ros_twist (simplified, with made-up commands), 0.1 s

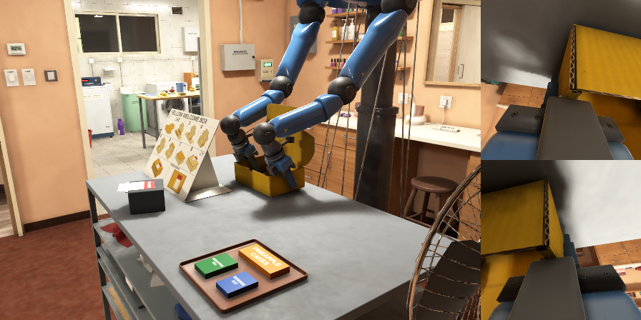R 467 -108 873, -50 1 -87, -2 -100 0, 13. L 475 118 875, -50 1 -87, -2 -100 0, 13. Base. Camera 1311 1097 1316, -52 -81 -26, -84 54 -3

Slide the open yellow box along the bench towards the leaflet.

right_twist: {linear: {x: 0.000, y: 0.000, z: 0.000}, angular: {x: 0.00, y: 0.00, z: 0.00}}
right_gripper: {position: 0.004}
left_twist: {linear: {x: 0.000, y: 0.000, z: 0.000}, angular: {x: 0.00, y: 0.00, z: 0.00}}
left_gripper: {position: 0.004}
cmd_vel: {linear: {x: -0.007, y: -0.142}, angular: {z: 0.00}}
